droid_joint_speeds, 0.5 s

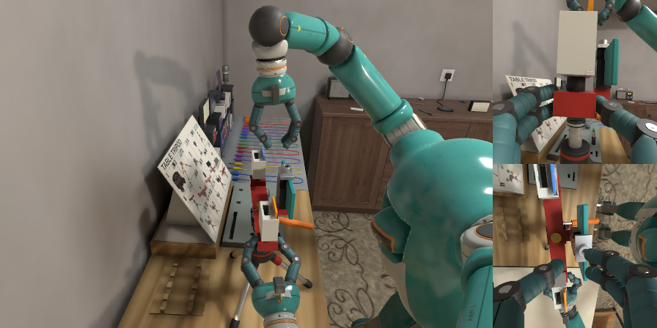R joints 156 41 -99 71 -39 103 53, 434 -11 453, -12 -1 -99, -98 -13 12, 22, tips 0 -20 146, 12 19 146, -12 19 147. L joints 96 83 -110 114 54 64 110, 444 123 276, 18 -92 34, -98 -19 0, 35, tips 0 27 145, 12 -26 146, -12 -25 146. Torso joints 419. Base. Camera 453 655 747, 6 -88 -47, -100 -8 1

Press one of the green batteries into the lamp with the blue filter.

[-0.06, 0.64, -0.12, 0.60, -0.16, -0.10, -0.10, 0.83, 0.000, 0.000, 0.000, 0.000, 0.000, 0.000, 0.000, 0.000, 0.000, 0.00, 0.00, 0.00, 0.00, 0.00, 0.00, 0.00, 0.84, 0.000, 0.000, 0.000, 0.000, 0.000, 0.000, 0.000, 0.000, 0.000, 0.000, 0.000, 0.000, 0.000]
